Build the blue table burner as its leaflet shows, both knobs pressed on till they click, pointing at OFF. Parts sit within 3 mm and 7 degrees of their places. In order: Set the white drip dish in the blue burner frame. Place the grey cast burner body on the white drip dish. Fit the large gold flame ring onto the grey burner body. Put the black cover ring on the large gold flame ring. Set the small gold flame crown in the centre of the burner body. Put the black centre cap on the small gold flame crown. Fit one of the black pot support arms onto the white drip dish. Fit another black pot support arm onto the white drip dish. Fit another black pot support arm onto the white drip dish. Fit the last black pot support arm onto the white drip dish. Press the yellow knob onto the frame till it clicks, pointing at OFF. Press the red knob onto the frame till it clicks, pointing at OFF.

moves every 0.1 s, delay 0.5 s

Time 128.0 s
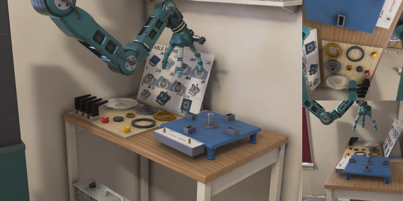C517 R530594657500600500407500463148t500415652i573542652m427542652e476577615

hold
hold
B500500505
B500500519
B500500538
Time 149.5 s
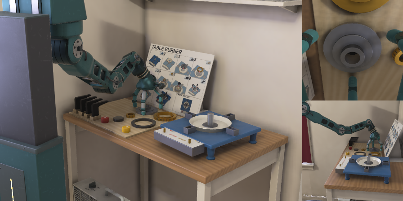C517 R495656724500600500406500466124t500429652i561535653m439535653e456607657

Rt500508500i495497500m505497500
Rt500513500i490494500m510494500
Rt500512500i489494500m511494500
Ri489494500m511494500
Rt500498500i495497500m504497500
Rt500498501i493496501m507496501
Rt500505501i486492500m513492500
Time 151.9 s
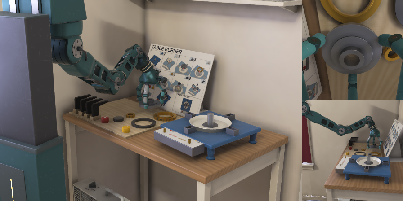C517 R502645716499600499403499477096t500442652i548528652m453527652e460608655

R537483451498519499500
R537483452499519498500
R536483452499518498500
R536482452499518498500
R535482451499519497500
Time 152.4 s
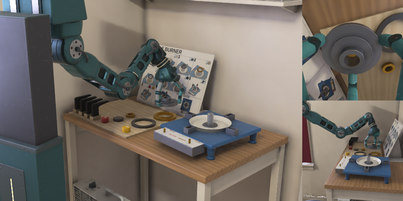C517 R521637692499600498400499510096t500442652i548528652m453527652e471610647

R535482451499519497500
R534485453499518498500
R532489454500518498500
R527497460502516499500
R521502468503513500500
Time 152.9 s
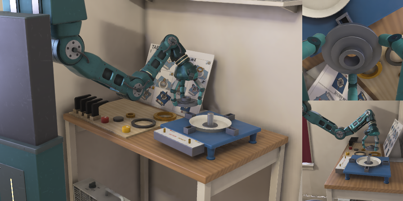C517 R540629666501600496410503543096t500442652i548528652m453527652e483608638

R514506477503509501500
R508505486502506501500i476488496m523488496
R503502493501503501500i476488496m523488496
R501499498i476488496m523488496
Ri476488496m523488496
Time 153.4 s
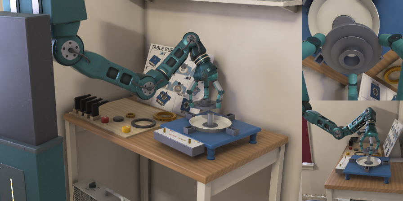C517 R556626645502600498426503568096t500442652i548528652m453527652e494603628

Ri476488496m523488496
Ri476488496m523488496
Ri476488496m523488496
Ri476488496m523488496
R498497500i476488496m523488496
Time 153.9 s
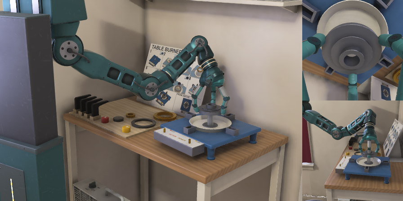C517 R559628641500600500430500572096t500442652i548528652m453527652e496603625

Ri476488496m523488496
Ri476488496m523488496
Ri476488496m523488496
Ri476488496m523488496
Ri476488496m523488496
R499500499i476488496m524489496
R499502499i476488496m524489496
R499503499i476488496m524489496
R500503499i476488496m524489496
R500503499i476488496m524489496
R499503500i476488496m524489496
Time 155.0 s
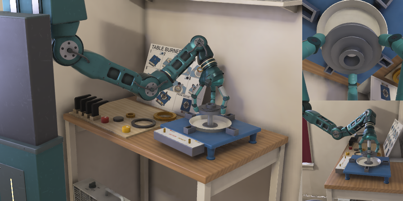C517 R558628641500600500430500572096t500442652i548528652m453527652e496603626

R499503500i476488496m524489496
R499504500i476488496m524489496
R500504500i476489496m524489496
R500504499i476489496m524489496
R499503499i476489496m524489496
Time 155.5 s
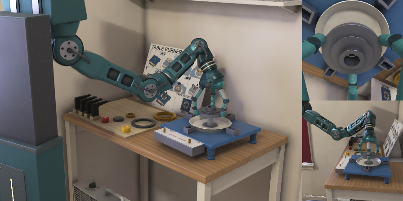C517 R558631640500600500430500572096t500442652i548528652m453527652e495604625

R499503499i476489496m524489496
R499503500i476489496m524489496
R499504500i475489496m524489496
R500503500i475489496m524489496
R500503500i475489496m524489496
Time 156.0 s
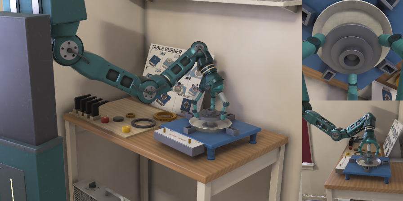C517 R558634641500600500430500572096t500442652i548528652m453527652e494606625

R499503500i475489496m524489496
R499504499i475489496m524489496
R499503499i475489496m524489496
R500503499i475489496m524489496
R500504500i475489496m524489496
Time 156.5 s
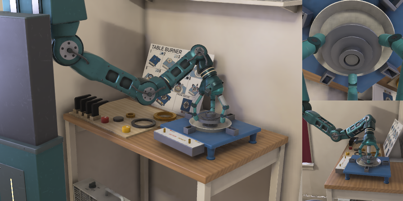C517 R558637641500600500430500572096t500442652i548528652m453527652e493607624

R499504500i475489496m524489496
R499503500i475489496m524489496
R499502500i475489496m524489496
Ri475489496m524489496
Ri475489496m524490496
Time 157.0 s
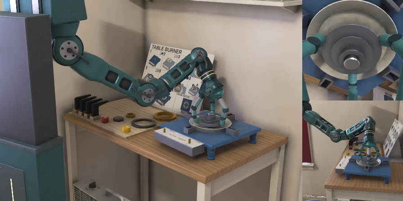C517 R558640641500600500430500572096t500442652i548528652m453527652e493608624

Ri475489496m524490496
Ri475489496m524490496
R500501500t500512500i481492498m518492498
Rt500504500i494497500m506497500
Rt500499500i501500500m499500500
Rt500499500m499501500
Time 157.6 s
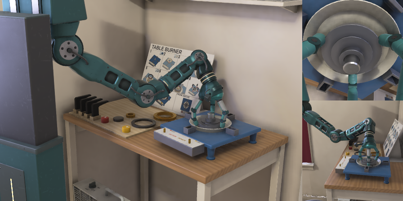C517 R558642641500600500430500572096t500442652i548528652m453527652e492609624

Rt500498500i501501500m499501500
Rt500498500i502501500m498501500
Rt500495500i505503500m494503500
Ri506503500m494504500
Rt500498500
Ri502501500
Rt500498500i502501500
Ri503501500
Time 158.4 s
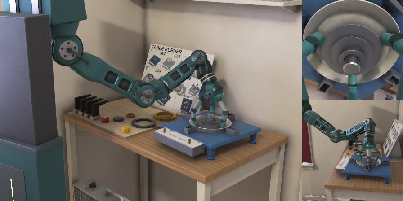C517 R558642641500600500430500572102t500439653i551529652m450529652e492609624

Rm497502500
Ri503502500
hold
Rt500498499i504502500m496502500
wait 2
R500496500t500493500i509505500m491505499
R499490500t500491500i512507499m489506499
R499482502500499500500t500493500i512507499m489506499
R499477506500497499500t500499500i508505498
R498480514499491498500i500500499m501499500
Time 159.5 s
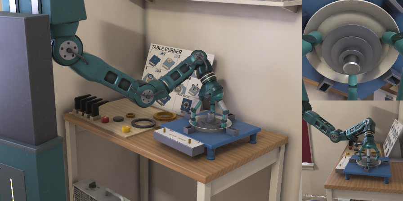C517 R558642640501600500430500572110t500436652i554531653m446531653e492609624

R495488523498486497500t500502500i496497500m504498500
R488495535497482497500i495497501m504497500
R480500544498479498500
R471504549499478500500
R465507549499479501500
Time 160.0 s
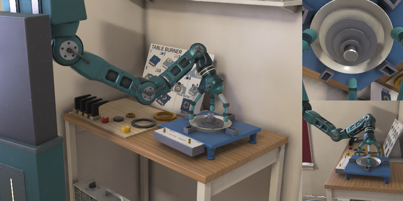C517 R558634642501600500428501569133t500428652i567538652m434538652e493607625

R462510548499480502500
R462512548500480502500
R463515549500480502500
R463517548501481502500
R465518545501482503500
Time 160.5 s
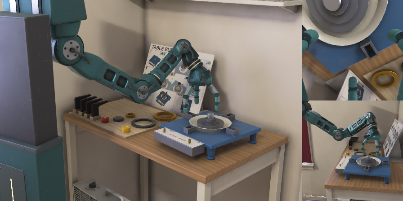C517 R546634665505600497407505537125t500430652i561535652m438536652e484609635

R468517541501483502500
R473515535502486501500
R478512527502489501500
R486508518501492501500
R492504511501495501500
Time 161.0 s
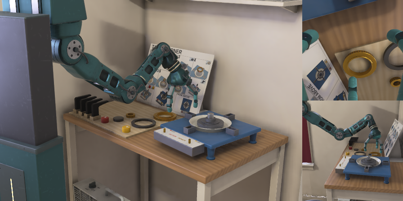C517 R527642690502600498400502502125t500430652i561535653m438536652e472612644

R496502505
hold
hold
hold
hold
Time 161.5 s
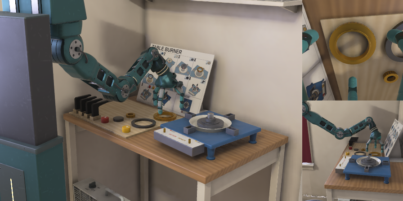C517 R517647703500600499401500484125t500430652i561535653m438536652e467612648

hold
R501500499
hold
R501500500
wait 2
R499503500
R499507500
